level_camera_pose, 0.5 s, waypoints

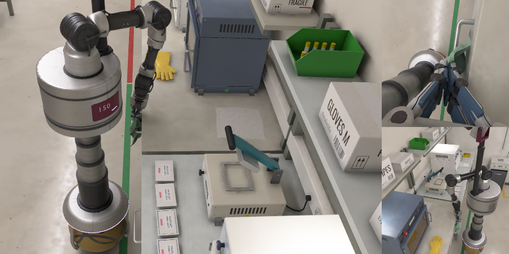R -181 1403 1631, -19 97 14, 98 20 -2, 2. Camera 2261, 5 67 74, 100 -8 0
R455851658481597514598520498002

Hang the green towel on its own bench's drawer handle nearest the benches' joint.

R454853658480597515598520500000
